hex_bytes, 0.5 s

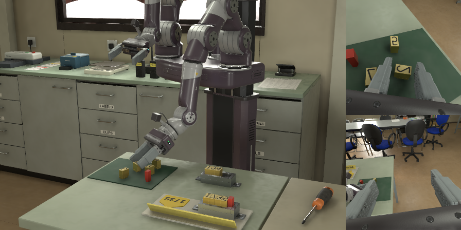R -192 252 1741, -46 29 -84, -89 -12 44, 94. L -121 544 1422, -70 55 -45, -54 0 84, 41. Base. Camera 578, 0 26 96, 100 1 0

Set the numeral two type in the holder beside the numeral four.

8008008008008008000008008057F8800800800FD0800800800
